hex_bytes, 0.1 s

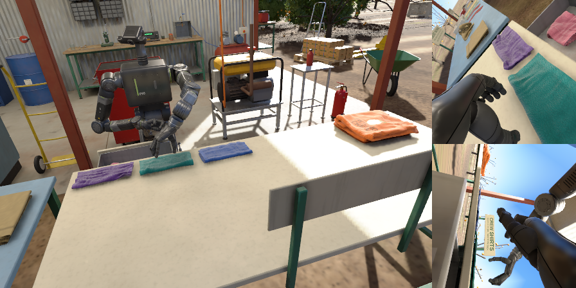R -383 672 1380, 31 24 -92, 89 -42 19, 0, tips 64 96 80, 23 81 105, 5 84 111, -13 79 105, -24 37 55. L -280 613 1062, 2 99 -14, 97 2 26, 69, tips 15 -5 124, 21 -89 126, 4 -89 125, -13 -89 122, -27 -88 109. Base. Camera 1516, -3 48 88, 100 6 0

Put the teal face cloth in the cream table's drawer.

7F382C86C83D89083DFFF8008008008008008008008008008008008008008008007FB7FF805800800800475800800800800800800800800800800800800800800800800800800
